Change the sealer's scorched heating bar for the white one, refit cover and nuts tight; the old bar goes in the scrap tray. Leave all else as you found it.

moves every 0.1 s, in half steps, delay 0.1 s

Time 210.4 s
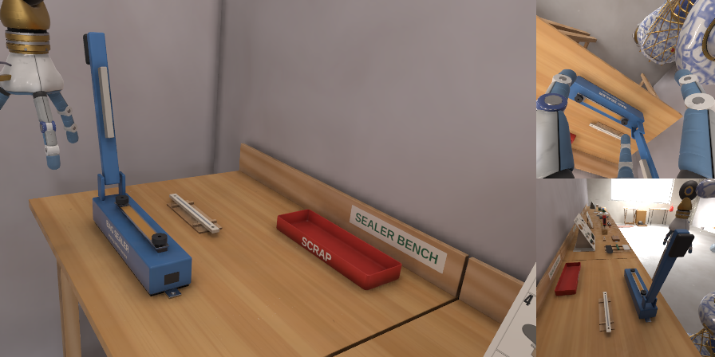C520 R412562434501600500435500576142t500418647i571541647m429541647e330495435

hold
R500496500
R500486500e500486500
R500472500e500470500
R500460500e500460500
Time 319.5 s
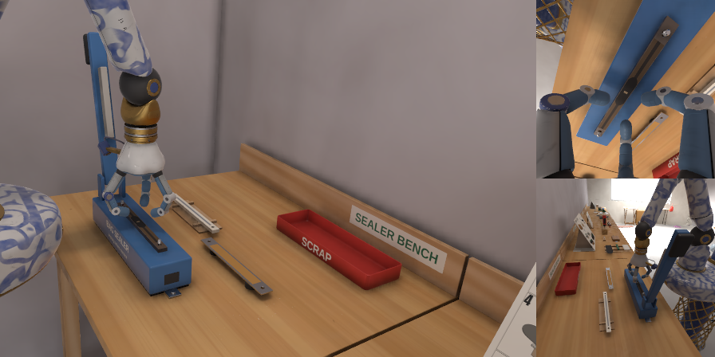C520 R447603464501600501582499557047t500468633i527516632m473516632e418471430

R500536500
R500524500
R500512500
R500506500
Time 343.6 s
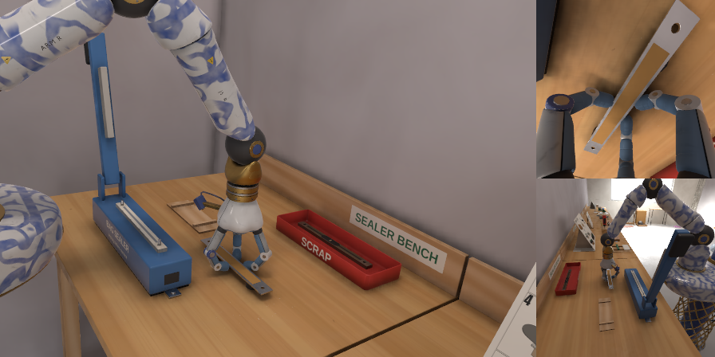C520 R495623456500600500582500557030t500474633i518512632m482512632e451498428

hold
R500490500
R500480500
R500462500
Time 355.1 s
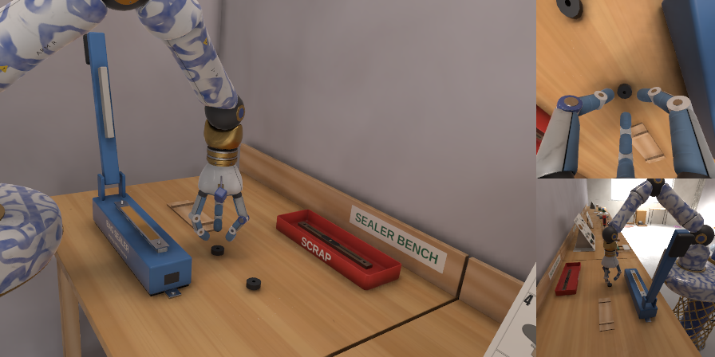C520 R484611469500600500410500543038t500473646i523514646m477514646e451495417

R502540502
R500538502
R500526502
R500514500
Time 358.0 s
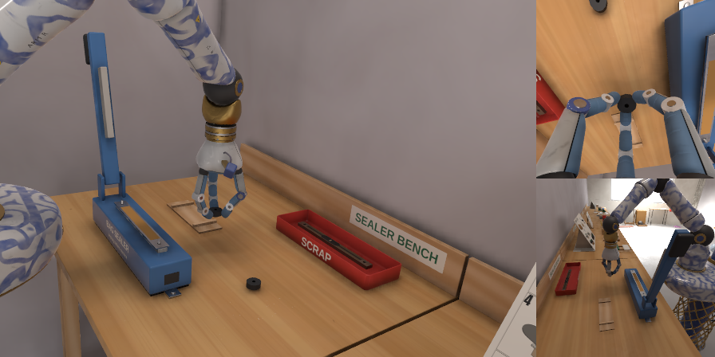C520 R482598470500600501401500516021t500482646i517510646m483510646e447491413

R421484521500414500500i490496496
R413496523500408502500
R411500523500406502500
R409500526500406502500
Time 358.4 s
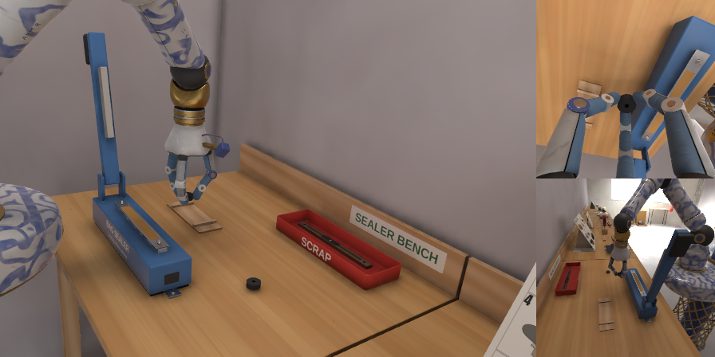C520 R465594475501600500412501453021t500483646i517510646m483510646e443486411

R407500526500406502500e506508502
R407500524500406502500e510512506
R411500521500408502500e512512512
R421500521500418502500
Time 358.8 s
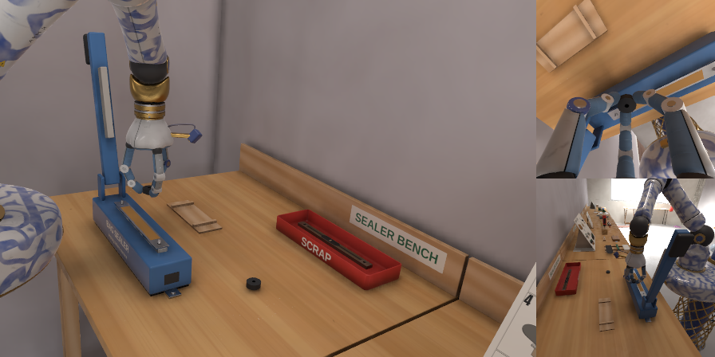C520 R444594481501600500465500406021t500483646i517510646m483509646e443487412

R433502519500430502500
R454514512500450502500
R476524505500468502500
R492524502502482502500
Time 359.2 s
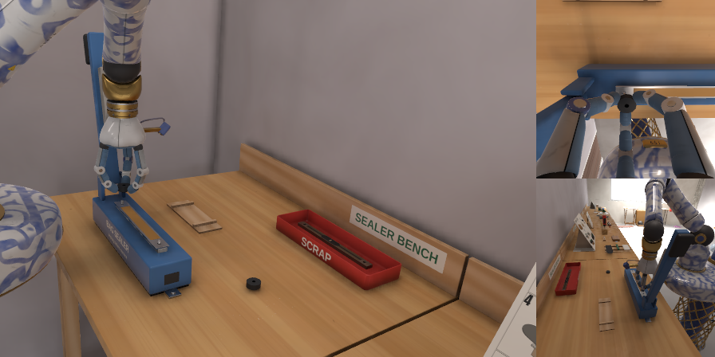C520 R432596484500600500511500401021t500483646i517510646m483509646e446489417

R498518500502492500500
R500510500500498500500
hold
hold
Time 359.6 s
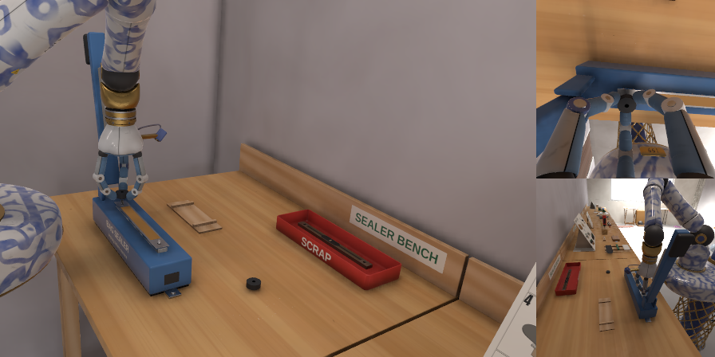C520 R431600484500600500517500401021t500483646i517510646m483509646e448492419

hold
R498504500
R498510500
R500508500
R502504502
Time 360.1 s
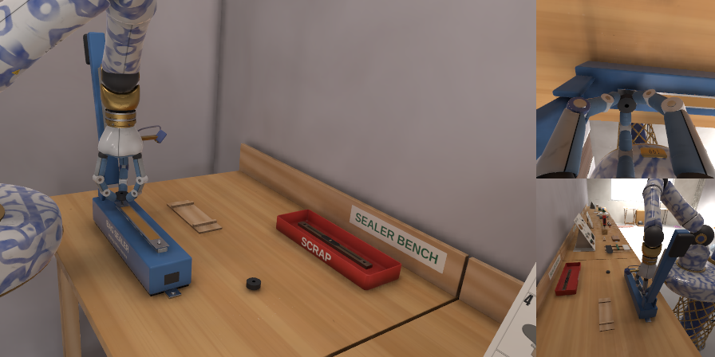C520 R431601484500600500517500401021t500483646i517510646m483509646e448492419

hold
R498500500
hold
R498500498
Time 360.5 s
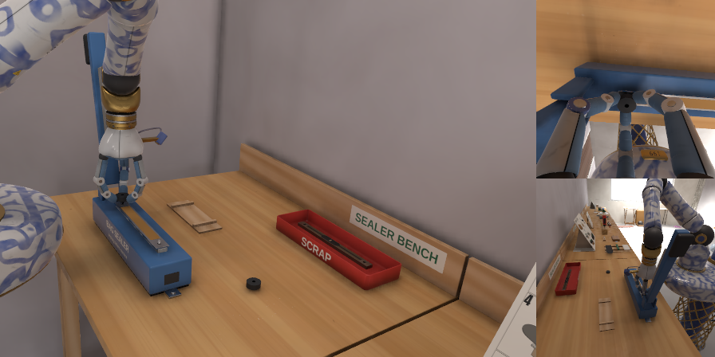C520 R431601484500600500517500401021t500483646i517510646m483509646e448492420

R500500496
hold
R502500498
hold
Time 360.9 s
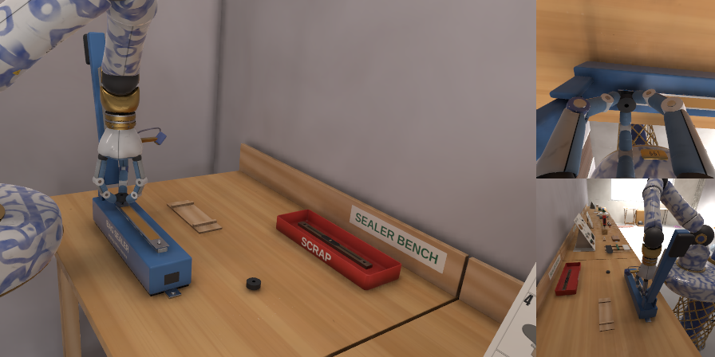C520 R431601484500600500517500401022t500482646i517510646m483509646e448492420

hold
R500500500
hold
hold
R500502500
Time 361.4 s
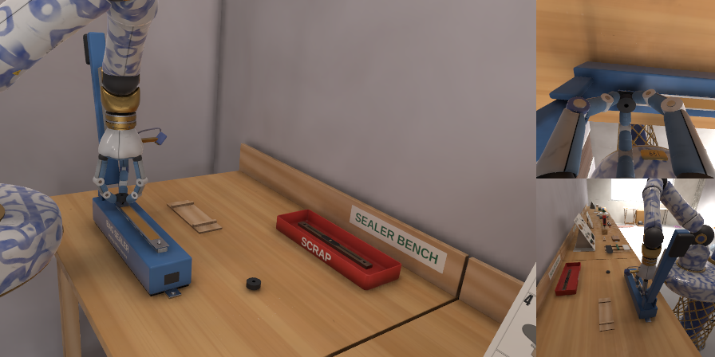C520 R431601484500600500517500401021t500482646i517510646m483509646e448492420

R500504500500502500500
R500504500500518500500
R500500498500540500500
R500500500500570500500
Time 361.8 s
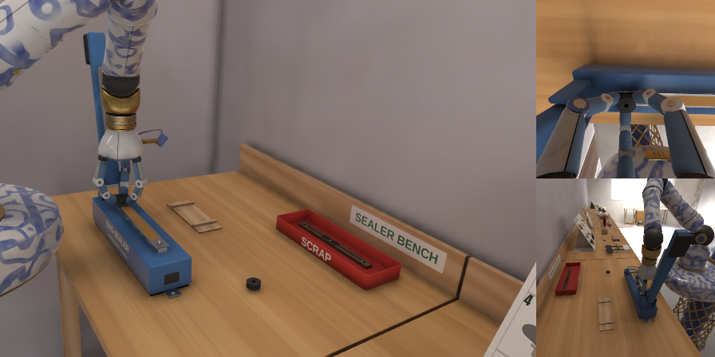C520 R431602484500600500507500400021t500482646i517509646m483509646e448492420

R498502500500594500500
R498502498500604500500
R498502498498606500500e471474519
R498502498498606500500
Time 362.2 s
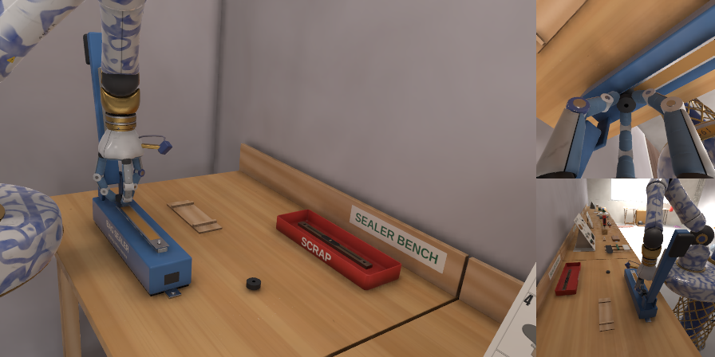C520 R431602484500600500450500414021t500482646i518509646m484509646e442486424

R498502500500606500500
R498502498500606500500i489498495
R498502498500606500500
R498502500498606500500
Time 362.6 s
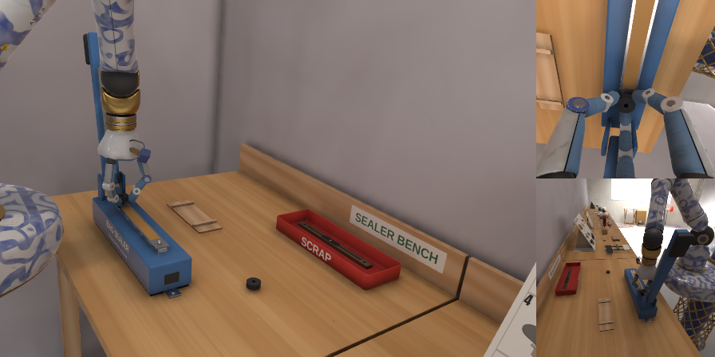C520 R431602484500600500403500476021t500482646i517509646m484509646e435480428

R498500500498606500500
R498500500500606500500
R498502500500606500500
R498502500500604500500
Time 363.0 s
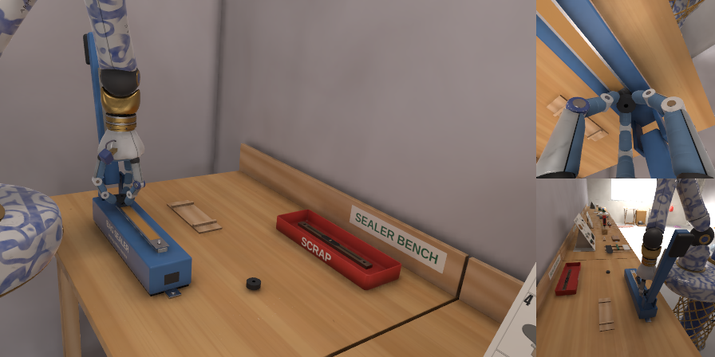C520 R431602484500600500421500561021t500482646i517509645m483509646e427476433

R498502500500604500500
R498502502498606500500e481494517
R498502502498606500500
R498502502500606500500
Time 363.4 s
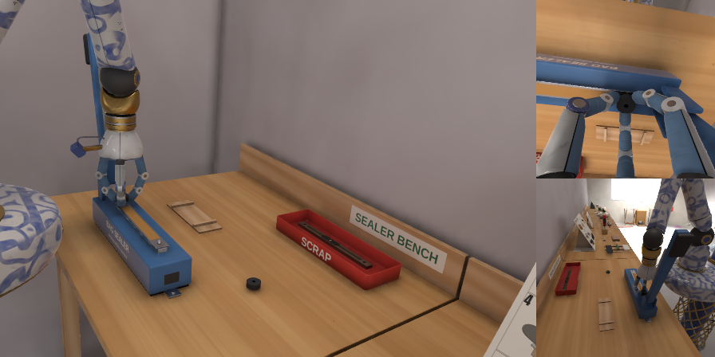C520 R431602484500600500488500599021t500482646i517509645m483509646e421474437

R500502502500606500500
R500502500500606500500
R500502500500598500500
R500502500500562500500
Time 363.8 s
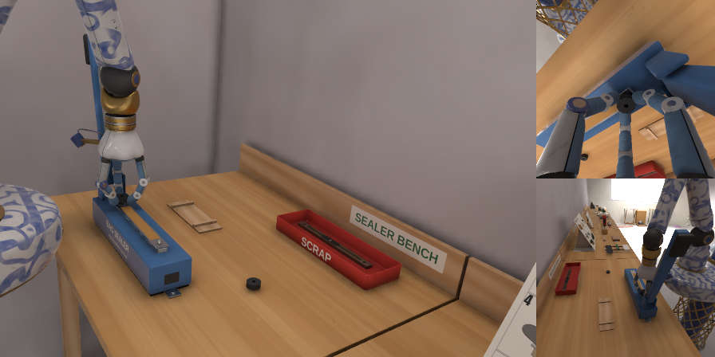C520 R431602484500600500555500583021t500482646i517509645m483509646e416473441

hold
hold
hold
Rt500504498i495499498m505497498
R500502500500488500500t500499500i499500500m501500500
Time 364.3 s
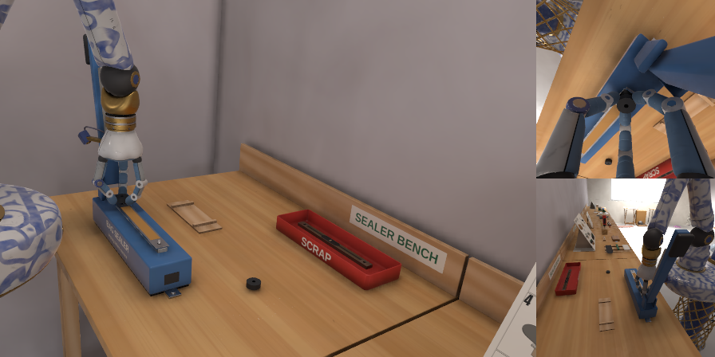C520 R431602484500600500576500565021t500482646i517510645m483509646e414472442

R500500502500450500500i501500500m499500500
R500498500500410500500t500498500i501501500m499501500
R500498500500390500500t500498500i502501500m499502500
R500498500500388500500t500498500i503501500m498502500
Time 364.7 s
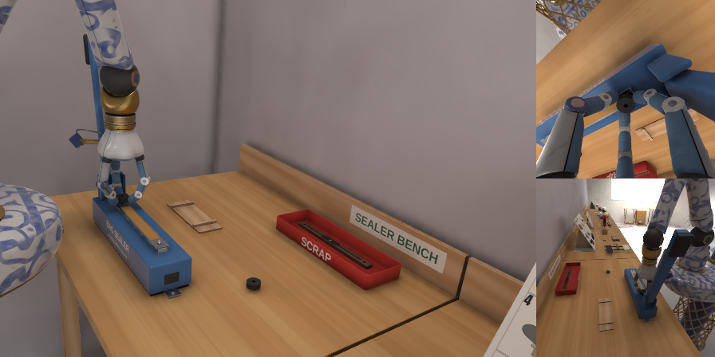C520 R431602484500600500549500587025t500480647i518510646m481509646e416472440

R500498502500390502500t500498500i503501500m498502500
R500500500500390502500t500497500i501501500e535510479
R502500500500390500500m499501500
R500500500500390500500i500501501
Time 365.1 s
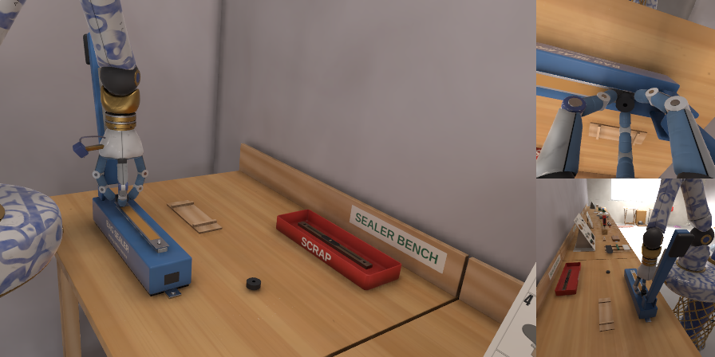C520 R431602484500600500468500595030t500477646i520511646m479511646e422474436

R498498500500392500500t500499500i501500501m500501500
R500500500502390502500i501500501
R500500500500390502500i501500500
R500500500500390500500
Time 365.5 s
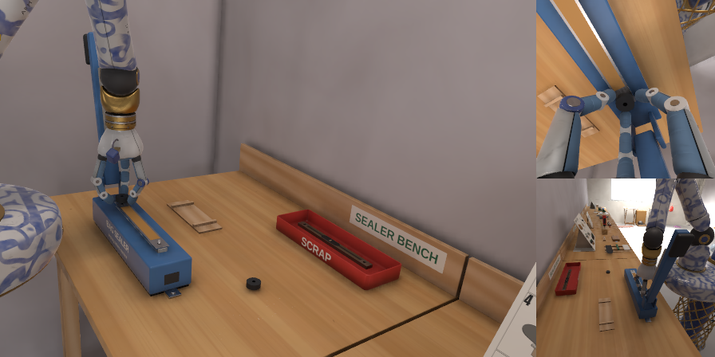C520 R431602484500600500408500540033t500475646i521512647m479512647e428477432

R500500500500390500500e541524474
R500500498500392500500
R502500500502392500500
R498500500500390502500
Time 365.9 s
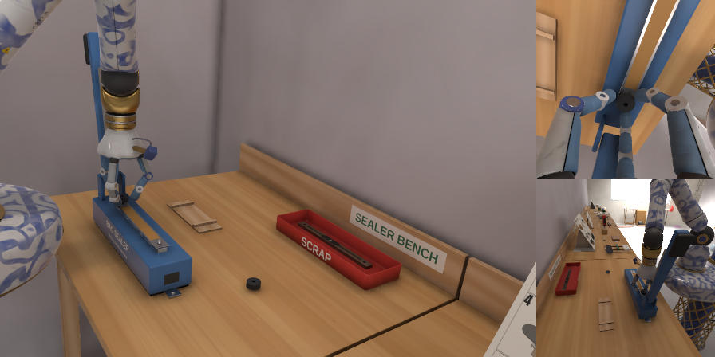C520 R431602484500600500414500450033t500475646i522512646m479512646e437482427

R498500500500390500500
R500502500502392500500
R500502500500392500500
R500502500500398500500
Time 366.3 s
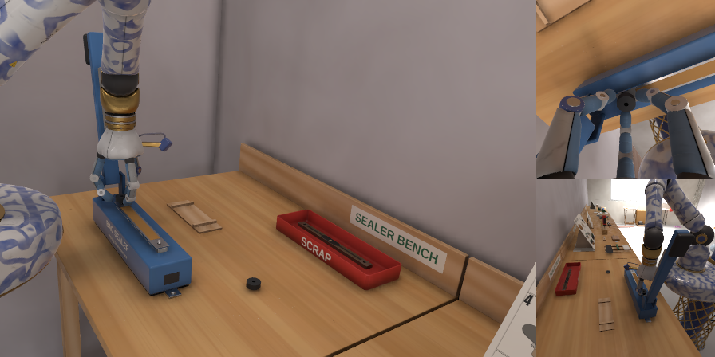C520 R431602484500600500469500405033t500475646i522512646m479512647e444488422

R502502500500436500500
R500500500e512514494
R500500500500498500500e506506496
R500500500
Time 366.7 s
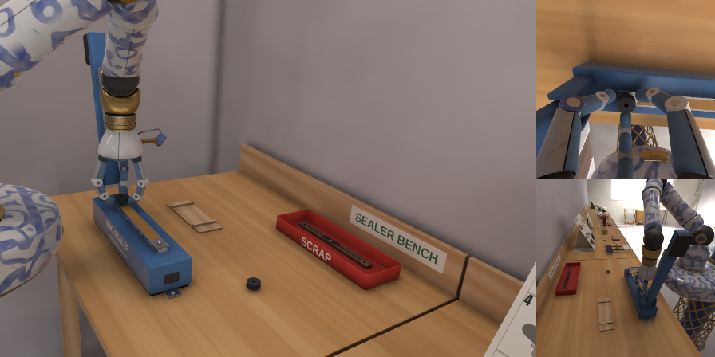C520 R431602484500600500517500401033t500475646i522512646m479512647e449493420

Rt500502500i498499500m502499500
Rt500505500i496498500m504498500
R500500498500504500500
Rt500505500i496498500m504498500
R500498500500506500500t500505500i496498500m504497500
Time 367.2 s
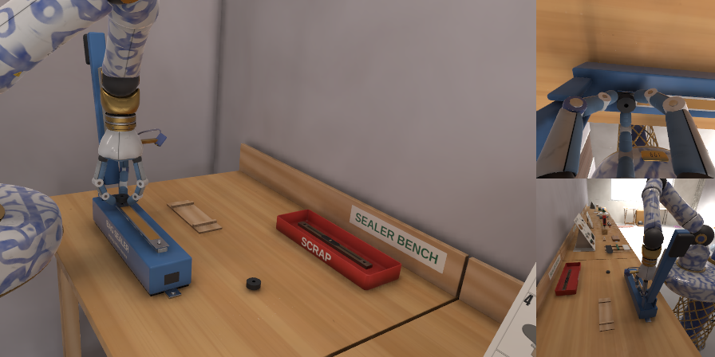C520 R431602484500600500516500401026t500479647i519511646m482511647e449493420

R500498500500508500500t500499500i499500500m504497500
R500500500500516500500t500502499i497499499m502498499
R500500498500550500500t500505497i493496496m506496496
R500500500500588500500t500509496i489494495m509494495
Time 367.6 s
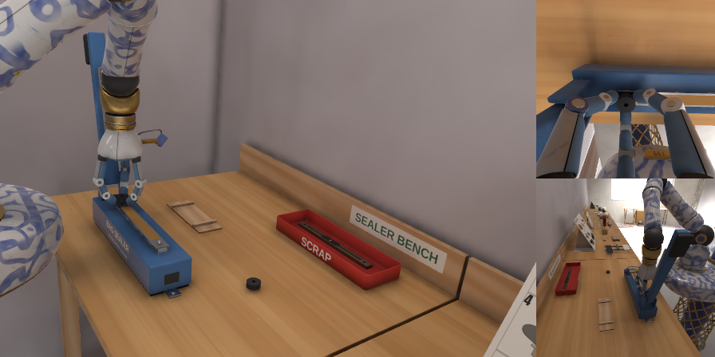C520 R431602484500600500511500401024t500479647i518510647m483510647e448492420

R500500500500604500500t500508497i491496496m508495496
R500500500500608500500t500508497i490496496m508495496
R500500500500610500500t500508497i489496495m509494495
R500500500500610500500t500509497m510493495
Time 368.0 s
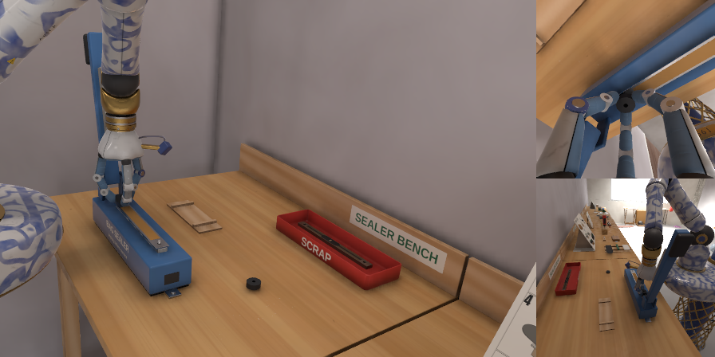C520 R431602484500600500441500420022t500481646i518509646m484510646e442486424

R500498500498608500500i488496495
R500498500498608500500e469478521
R500500500500608500500t500509496
R498500500500608500500
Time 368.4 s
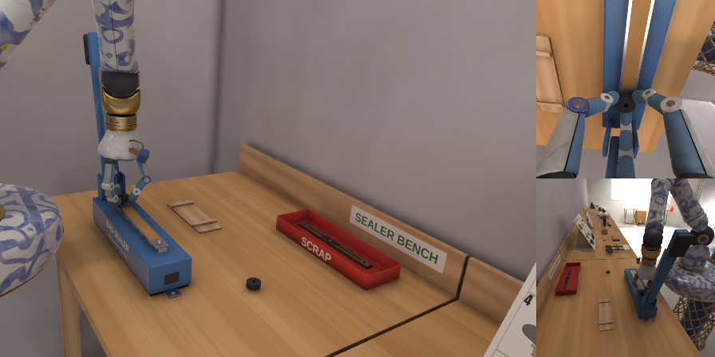C520 R431602484500600500401500489021t500481647i517509646m484510646e434480429

R498500500498608500500
R500500500498608500500
R500500500500608498500
R498500500500608498500
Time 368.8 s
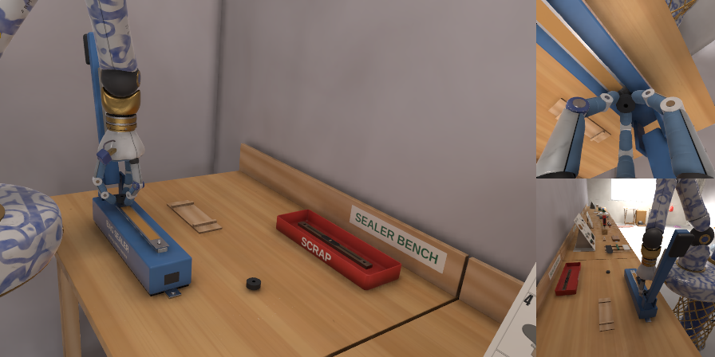C520 R431602484500600500424500565021t500481646i517509646m484510646e426476434

R500500500500608500500
R500500500500608500500
R500500502498608500500
R500500502498610500500e483496515
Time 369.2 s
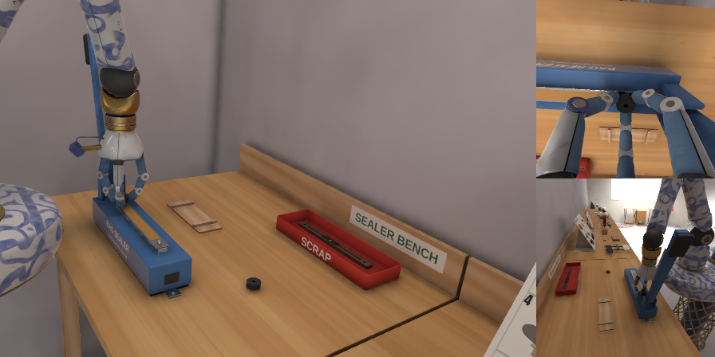C520 R431602484500600500486500599021t500481646i517509646m484510646e420473438

R500500500500608500500
R500500500500600498500
R500500500500562498500
R500500500500522500500
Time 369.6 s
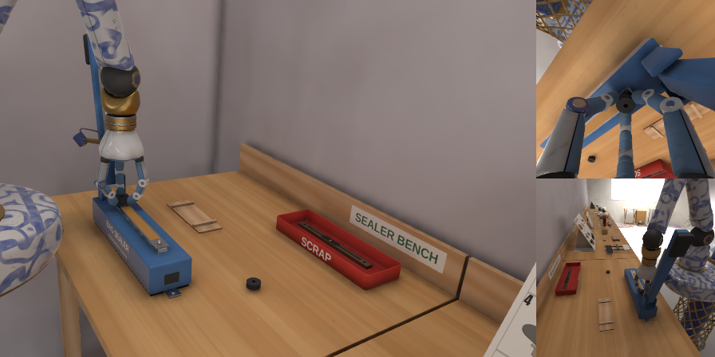C520 R431602484500600500569500573021t500481646i517509646m484509646e415472442

Ri489497495m510492494
hold
Rt500506497i492498497m508494496
R500500500500498500500t500502499i497499499m503498499
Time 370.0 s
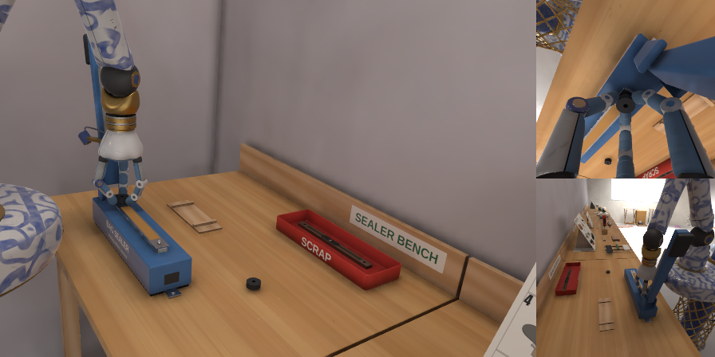C520 R431602484500600500576500565021t500481646i516509646m483509646e414472442

R500500500500490500500t500499500i501500500m500501500
R500498500500452500500t500499500i501500500m499501500
R500498500500410500500t500498500i502501500m499501500
R502498500500392502500t500498500i503501500m499502500
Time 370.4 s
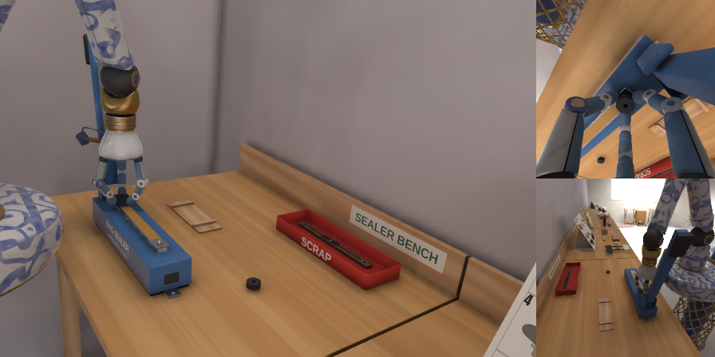C520 R431602484500600500564500577025t500479647i517510646m482510647e415472441

R500496500500390502500t500496500i504502500m498502500
R500498500502392502500t500497500i503501500
R500500498502390500500m498501500
R500500500500390500500i501501500
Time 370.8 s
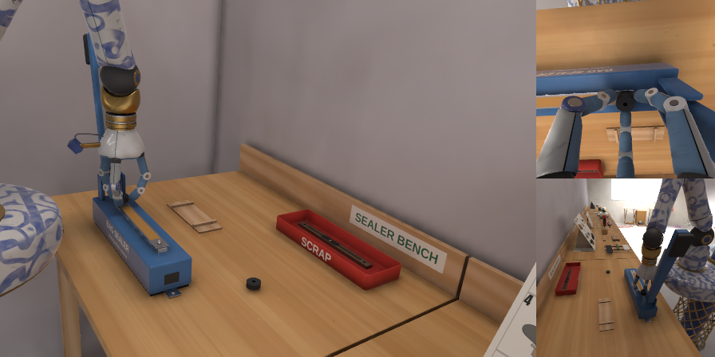C520 R431602484500600500498500600030t500476647i520511646m480511647e420473437

R500500500500390500500e535514479
R500500500500390500500
R500500500500390500500
R500500500500392502500
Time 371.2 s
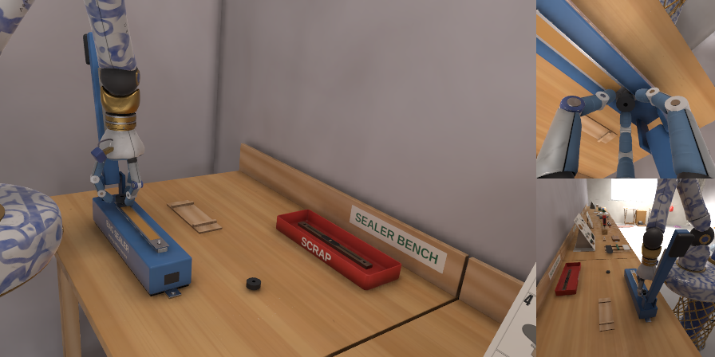C520 R431602484500600500425500566033t500475647i522512646m479512647e427476433

R500500500500392502500
R500500500500392500500m499501500
R498498500502390500500
R500500500502390500500e541530472
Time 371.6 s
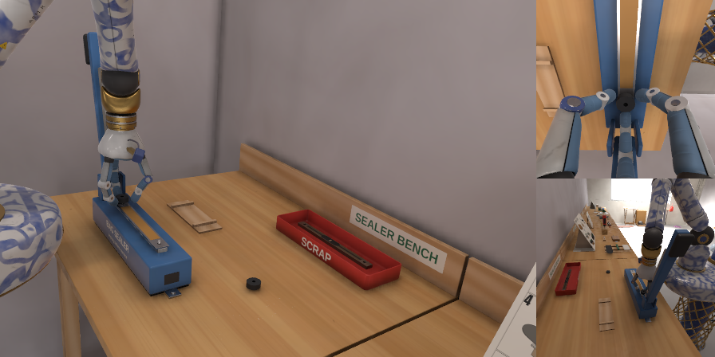C520 R431602484500600500402500479033t500475647i522512646m479512647e435480428

R500500498500390500500
R500502500500392500500
R498502500500390500500
R500502500500390500500
